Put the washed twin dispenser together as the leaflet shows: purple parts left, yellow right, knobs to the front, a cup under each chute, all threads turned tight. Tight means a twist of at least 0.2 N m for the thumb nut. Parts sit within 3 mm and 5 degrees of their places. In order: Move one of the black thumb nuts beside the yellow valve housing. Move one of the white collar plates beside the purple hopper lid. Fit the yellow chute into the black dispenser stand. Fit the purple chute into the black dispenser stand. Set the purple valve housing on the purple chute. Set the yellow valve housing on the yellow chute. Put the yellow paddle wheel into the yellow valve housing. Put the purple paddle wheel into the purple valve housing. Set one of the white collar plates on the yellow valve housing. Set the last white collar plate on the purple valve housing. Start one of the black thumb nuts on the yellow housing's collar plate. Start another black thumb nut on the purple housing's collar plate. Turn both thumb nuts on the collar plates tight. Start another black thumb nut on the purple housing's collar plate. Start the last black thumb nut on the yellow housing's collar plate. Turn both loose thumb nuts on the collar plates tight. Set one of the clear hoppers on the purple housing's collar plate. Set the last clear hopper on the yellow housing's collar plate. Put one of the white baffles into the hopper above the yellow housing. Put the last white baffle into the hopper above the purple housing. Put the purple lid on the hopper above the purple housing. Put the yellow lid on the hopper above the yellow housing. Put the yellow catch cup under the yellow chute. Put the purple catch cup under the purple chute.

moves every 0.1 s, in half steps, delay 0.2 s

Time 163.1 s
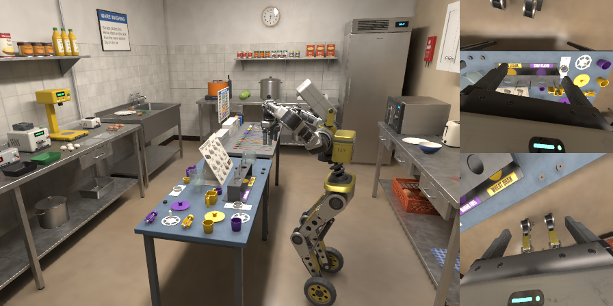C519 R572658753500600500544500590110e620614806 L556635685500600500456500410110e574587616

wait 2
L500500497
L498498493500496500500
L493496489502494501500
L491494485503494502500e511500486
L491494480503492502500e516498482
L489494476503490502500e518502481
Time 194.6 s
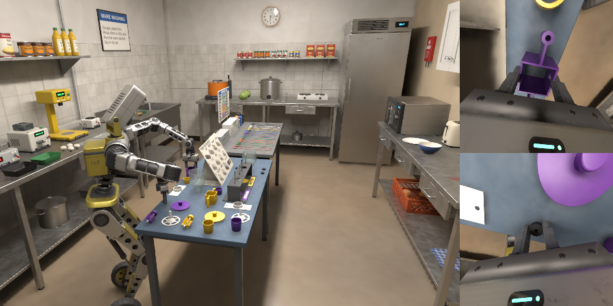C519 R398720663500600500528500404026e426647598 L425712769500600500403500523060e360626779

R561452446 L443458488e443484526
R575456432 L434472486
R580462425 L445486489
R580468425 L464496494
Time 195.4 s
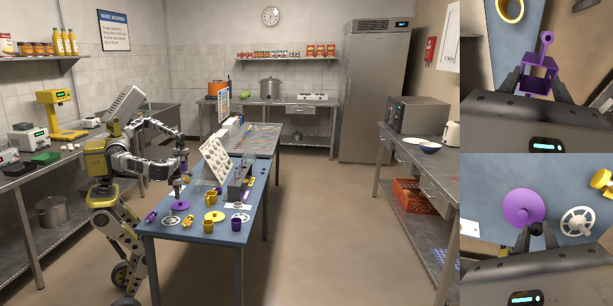C519 R425703638500600500528500404026e415633567 L409702765500600500403500523060e344623787

R516500487
hold
hold
hold
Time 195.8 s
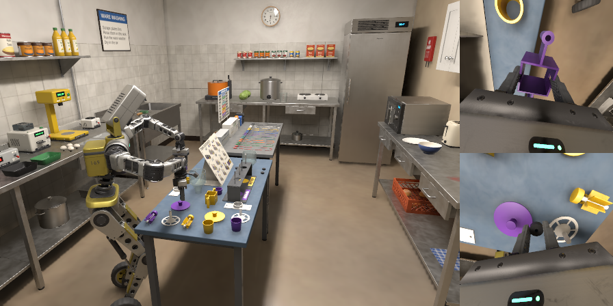C519 R430702633500600500528500404026e413632565 L409702765500600500403500523060e344623786

L500500500 B500500505
B499500518
L499500502 B498500536
R499498502 L498500503 B497500551
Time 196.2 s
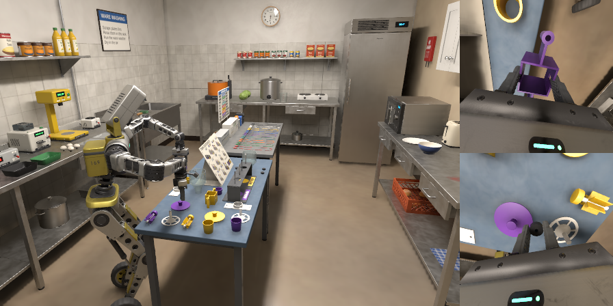C519 R431702635500600500531500405026e415632567 L406702767500600501402500521060e341623787

B497500559
B497500560
B497500555
B498500543
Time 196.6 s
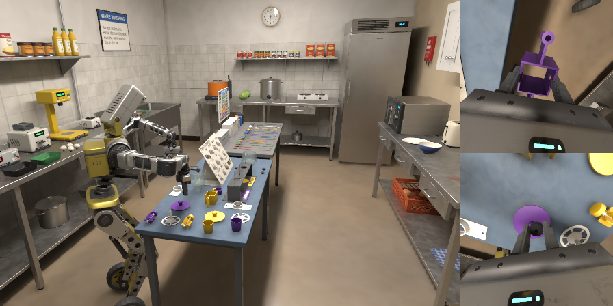C519 R432702653500600500546500411026e428632583 L385702779500600500400500504060e318623787

B499500526
hold
R501500498 L501498498
L501498498
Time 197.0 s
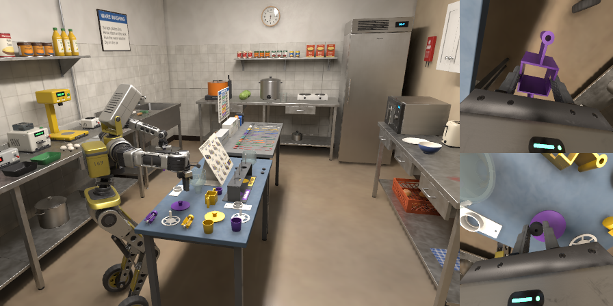C519 R431702663500600500554500416026e434632592 L374702784500600500400500495060e306623786

hold
hold
R512510502500496500500
R525522504500490500500
